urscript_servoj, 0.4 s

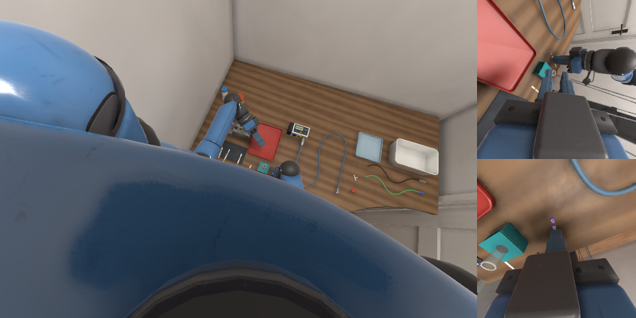R joints -30 -12 97 0 -85 42, 317 -78 15, 0 0 -100, -21 -98 0, 0. L joints 5 8 82 54 -109 -38, 418 72 145, -28 -79 -55, -55 -34 77, 18. Torso joints 800. Camera 77 23 897, 28 14 -95, 44 -90 0
servoj([-0.5267, -0.2094, 1.6972, 0.0000, -1.4887, 0.7406]) # right
rq_move(255) # right
servoj([0.0797, 0.1319, 1.4229, 0.9430, -1.9094, -0.6677]) # left
rq_move(206) # left
set_torso([0.800])

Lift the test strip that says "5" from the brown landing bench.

servoj([-0.5266, -0.2208, 1.7707, -0.0001, -1.5498, 0.7405]) # right
rq_move(179) # right
